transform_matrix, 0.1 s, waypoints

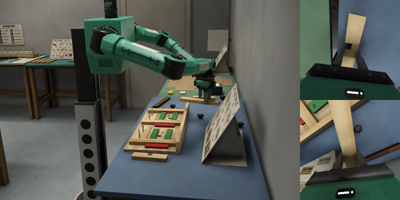R 599 -13 136, 1 0 -100, 32 95 0, 41. L 544 465 26, 0 -1 -100, -5 -100 1, 41. Base. Camera 616 -1826 681, -18 94 -29, 98 18 -3
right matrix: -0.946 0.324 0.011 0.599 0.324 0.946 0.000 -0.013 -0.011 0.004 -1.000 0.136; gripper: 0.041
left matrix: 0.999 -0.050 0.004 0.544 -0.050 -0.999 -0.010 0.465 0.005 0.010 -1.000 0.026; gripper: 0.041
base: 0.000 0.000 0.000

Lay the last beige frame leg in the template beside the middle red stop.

right matrix: -0.987 -0.161 0.001 0.600 -0.161 0.987 0.002 -0.067 -0.002 0.002 -1.000 0.147; gripper: 0.028
left matrix: 0.999 -0.040 -0.001 0.543 -0.040 -0.999 -0.008 0.466 -0.001 0.008 -1.000 0.025; gripper: 0.028
